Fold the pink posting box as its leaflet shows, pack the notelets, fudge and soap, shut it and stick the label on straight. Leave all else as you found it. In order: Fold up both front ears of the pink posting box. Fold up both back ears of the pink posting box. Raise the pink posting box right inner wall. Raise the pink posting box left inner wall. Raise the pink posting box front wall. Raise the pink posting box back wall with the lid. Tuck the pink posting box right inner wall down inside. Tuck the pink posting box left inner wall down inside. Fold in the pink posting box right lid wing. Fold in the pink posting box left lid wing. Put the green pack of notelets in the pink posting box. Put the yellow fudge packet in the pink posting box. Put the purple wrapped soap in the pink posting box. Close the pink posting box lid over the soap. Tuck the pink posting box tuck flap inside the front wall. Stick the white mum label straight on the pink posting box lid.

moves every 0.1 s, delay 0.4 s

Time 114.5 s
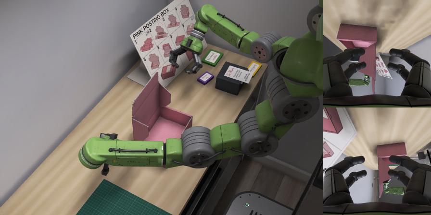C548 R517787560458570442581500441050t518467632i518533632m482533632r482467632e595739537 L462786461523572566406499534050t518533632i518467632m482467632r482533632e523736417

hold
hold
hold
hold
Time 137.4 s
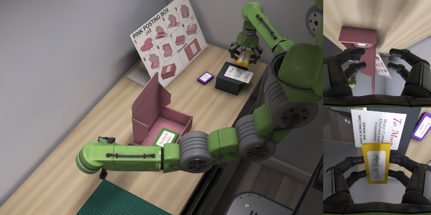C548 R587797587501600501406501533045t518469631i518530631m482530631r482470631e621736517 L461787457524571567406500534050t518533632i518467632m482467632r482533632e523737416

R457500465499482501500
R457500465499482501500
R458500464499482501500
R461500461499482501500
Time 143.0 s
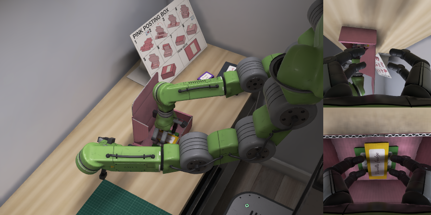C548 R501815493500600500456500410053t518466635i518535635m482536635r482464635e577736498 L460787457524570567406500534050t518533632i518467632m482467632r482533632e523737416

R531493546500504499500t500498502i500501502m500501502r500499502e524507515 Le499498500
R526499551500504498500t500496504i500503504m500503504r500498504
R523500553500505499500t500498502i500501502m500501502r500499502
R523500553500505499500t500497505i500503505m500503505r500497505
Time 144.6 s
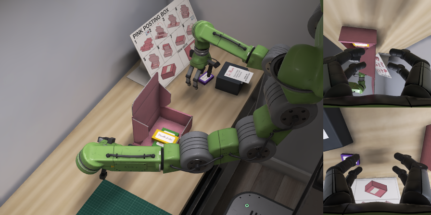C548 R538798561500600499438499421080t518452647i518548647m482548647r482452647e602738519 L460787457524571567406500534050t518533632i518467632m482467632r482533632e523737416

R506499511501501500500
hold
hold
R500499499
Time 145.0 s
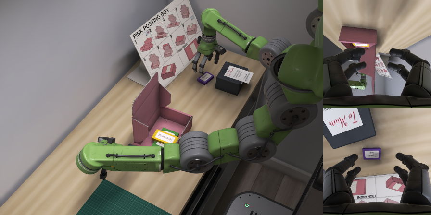C548 R547799583500600499433499425088t518447647i518552647m482552647r482448647e602737529 L461787457524571567406499534050t518533632i518467632m482467632r482533632e523737416

hold
R501502500
R501516499
R500530499
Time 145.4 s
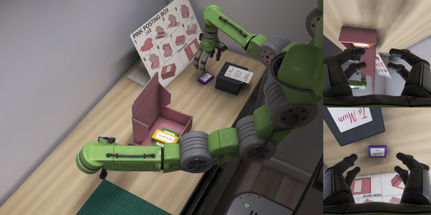C548 R548798585500600499433500426090t518447647i518553647m482553647r482447647e602737530 L461787457524571567406500534050t518533632i518467632m482467632r482533632e523737416

R500535499
R500532499
R501526499
R501520500
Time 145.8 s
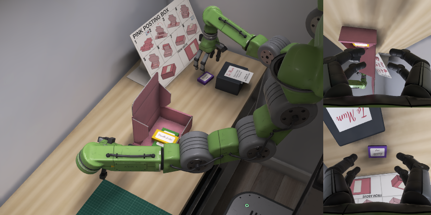C548 R548801585500600499433500426090t518447647i518553647m482553647r482447647e601737530 L461787457524571567406500534050t518533632i518467632m482467632r482533632e523737416

R502517500
R502516499
R501510499
hold
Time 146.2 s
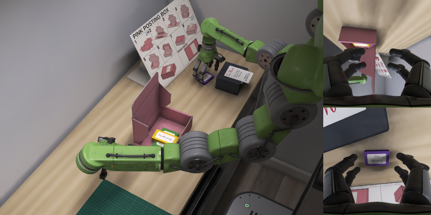C548 R548815585501600499433500426090t518447647i518553647m482553647r482447647e601742530 L460787457524571567406500534050t518533632i518467632m482467632r482533632e523737416

hold
Rt500506500i500497500m500498500r500502500
Rt500512497i500492500m500492500r500508500
Rt500513493i500488495m500488496r500511496
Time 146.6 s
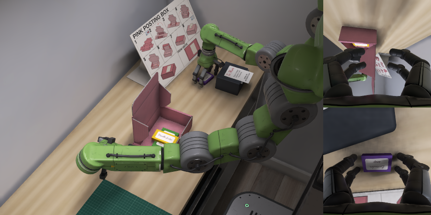C548 R548821585500600499433500426090t518447647i518553647m482553647r482447647e600743531 L461787457524571567406500534050t518533632i518467632m482467632r482533632e523737416

Rt500508494i500488492m500488493r500511493
Rt500505494i500494495r500509492
Rt500503499i500498500m500499500r500502499
R501499500t500507500i500491501m500493502r500508502
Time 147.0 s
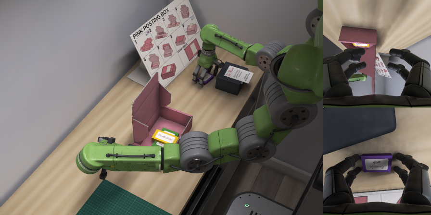C548 R548821585500600500433500426076t518456645i518548646m482548647r482452647e601744531 L461787457524571567406500534050t518533632i518467632m482467632r482533632e523737416

Rt500511500i500482500m500484501r500515502
Rt500514498i500477497m500478498r500520499
Rr500520497
Rt500514497i500479496m500480496
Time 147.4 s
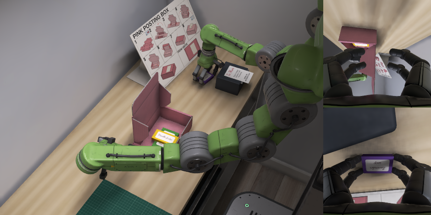C548 R548821585500600499433500426067t518460640i518543642m482542642r482458641e601744531 L461787457524571567406500534050t518533632i518467632m482467632r482533632e523737416

hold
hold
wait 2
R501499499
hold
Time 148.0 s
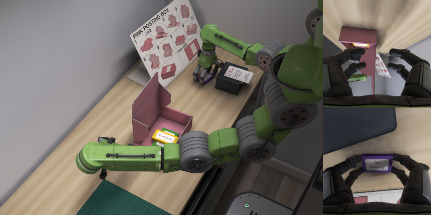C548 R548821585500600499433500426064t518460641i518541643m482540644r482459644e601743531 L461787457524571567406500534050t518533632i518467632m482467632r482533632e523737416

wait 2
R501487500
R501473498
R498464491500499500500
R494464480500498500500
R489473467500497500500e502497484
R486485456499496500500e502500480
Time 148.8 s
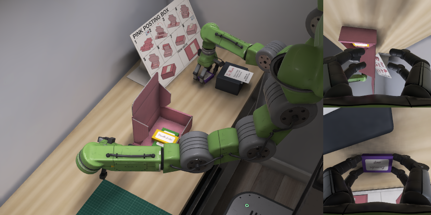C548 R548818585500600500433500426064t518460641i518541643m482540644r482459644e601743530 L461787457524571567406500534050t518533632i518467632m482467632r482533632e523737416

R484491450499496499500e502501480
R483491449499496500500
R483492449499496500500
R483492450499496500500
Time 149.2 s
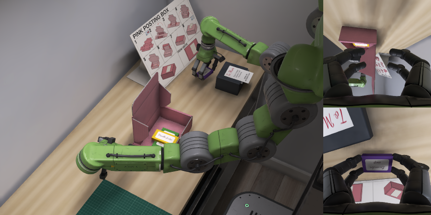C548 R544805575500600500435500424064t518460641i518541643m482540644r482459644e603741525 L461787457524571567406500534050t518533632i518467632m482467632r482533632e523737416

R483491449499496500500
R484491449499496500500
R483492449499496500500
R482493450499496500500
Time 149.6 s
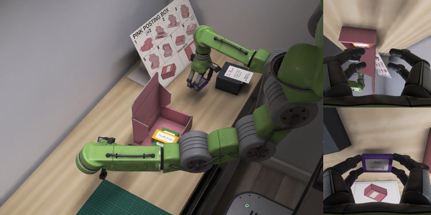C548 R537802554500600500440500420064t518460641i518541643m482540644r482459644e604741516 L460787457524571567406500534050t518533632i518467632m482467632r482533632e523736416

R480494451499496500500
R479496452499496500500
R478498452499496500500
R476499453499496501500
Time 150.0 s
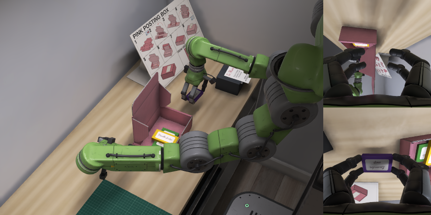C548 R530799533500600500444501417064t518460641i518541643m482540644r482459644e604739510 L461787457524571567406500534050t518533632i518467632m482467632r482533632e523736416

R475499454499496501500
R473499455499496501500
R468499460499496501500
R466499467499496500500
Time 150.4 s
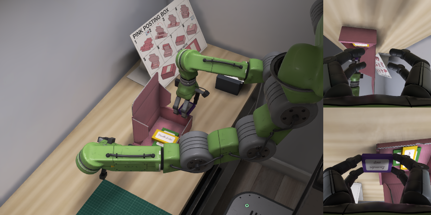C548 R520797513501600500449501414064t518460641i518541643m482540644r482459644e598737506 L460787457524571567406500534050t518533632i518467632m482467632r482533632e523736416

R477499480
hold
R501499501
hold
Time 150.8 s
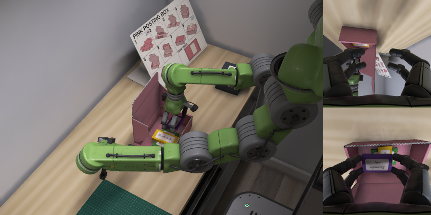C548 R508798495501600500454500411064t518460641i518541643m482540644r482459644e587733500 L461787457524571567406499534050t518533632i518467632m482467632r482533632e523736416

R501501501
R494512503500500501500
R488524505
R491531504
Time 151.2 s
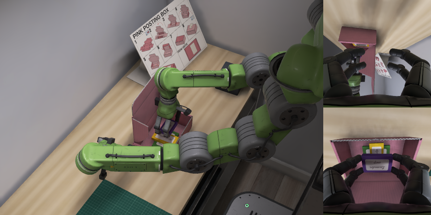C548 R503798491501600500455500411064t518460641i518541643m482540644r482459644e580731498 L460787457524571567406500534050t518533632i518467632m482467632r482533632e523736416

R497532502
R502524501
R503514501t500511498i500485498m500485498r500515498
R503506500t500504500i500495500m500495500r500505500
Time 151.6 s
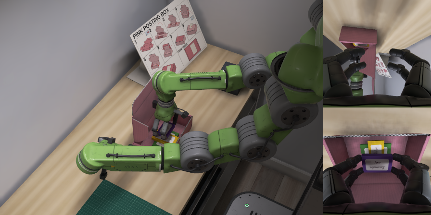C548 R500804493501600500455500411064t518460641i518541643m482540644r482459644e577732498 L461787457524571567406499534050t518533632i518467632m482467632r482533632e523736416

Rt500499501i500500501m500500501r500500501
R501500500t500499502i500501502m500501502r500499502
Rt500498503i500502503m500501502r500498502
Rt500498503i500502503m500502502r500498502
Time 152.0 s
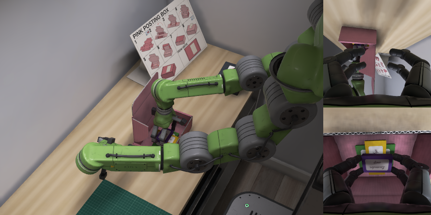C548 R500813493501600500455500410065t518460641i518541643m482540644r482459644e575735498 L460787457524571567406500534050t518533632i518467632m482467632r482533632e523736416

Rt500495502i500505501m500505501r500495501
Rt500495502m500505501
Rt500496501m500504500
Rt500498501i500502500m500503500r500498500
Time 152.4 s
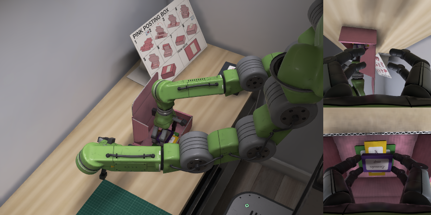C548 R500814493500600500455500411070t518457644i518544646m482542646r482456646e575735498 L460787457524570567406500534050t518533632i518467632m482467632r482533632e523736416

hold
hold
hold
hold
R502487500
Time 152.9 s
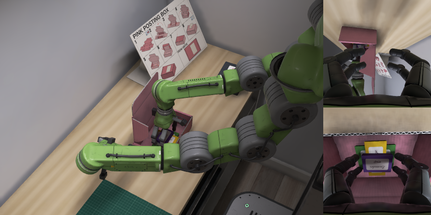C548 R500814493500600500455500411081t518451646i518548646m482548647r482452647e575735498 L460787457524571567406500534050t518533632i518467632m482467632r482533632e523736416

R505474499t500499500i500501500r500499500
R513464500
R523463504t500498500i500502500m500502500r500498500e522500503
R532471517498502499500
R536483530496506498500i500502500m500502500r500498500
R535493540494510496500
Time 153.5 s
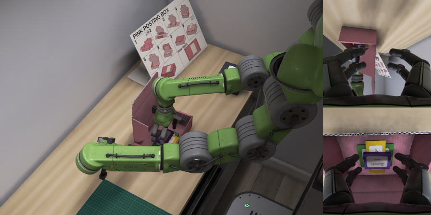C548 R500809493500600499455499411081t518451646i518549646m482549647r482451647e577734498 L460787457524570567406500534050t518533632i518467632m482467632r482533632e523736416

R531496546492513496500t501498500i500502500m500502500r500498500
R529498548490515496500
R529498548490516496500t500498500i500502500m500502500r500498500 L504498501499500501500t500498499i500502499m500502498r500498499e504506501
R529498547490516495500e506499511 L521488503494500505500t500497499i500505499m500504499r500495499e527516505
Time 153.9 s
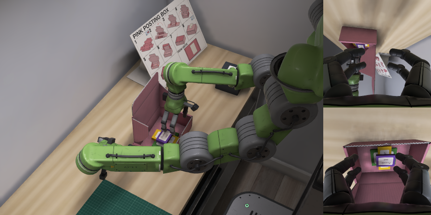C548 R512797499500600497452497412085t518450646i518550646m482550647r482450647e589735502 L461787457524570567406500534050t518533632i518467632m482467632r482533632e523736416

R529498547490516495500t500498500i500502500m500502500r500498500 L540477506489500510500t500498499i500502499m500502499r500498499
R529497548490517496500 L550471507486500512500t500498499i500504498m500505498r500496498
R530498548490517496500t500498500i500502500m500502500r500498500 L552471508486501512500t500492497i500512495m500513495r500488495
R528498547490517496500 L550471509486501512500t500498500i500502500m500503500r500498500
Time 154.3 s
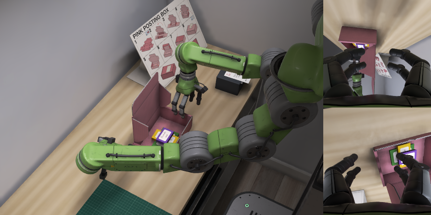C548 R524796517503599483435489425088t519448646i518552646m482552647r482448647e597735510 L461787457524571566406499534049t518532632i518467631m482467632r482533632e523737416

R524498544490518496500t500499500i500502500m500502500r500498500 L547471511486501511500t500496500i500503500m500503500r500497500
R514498532489520495500 L540470518486501510500t500493498i500507498m500507498r500493498
R503499517487521495500t500499500 L532468527486501510500t500498500i500501501m500500501r500499501
R493499504487521495500r500499500 L521468537488501509500t500499500i500504500m500504500r500496500
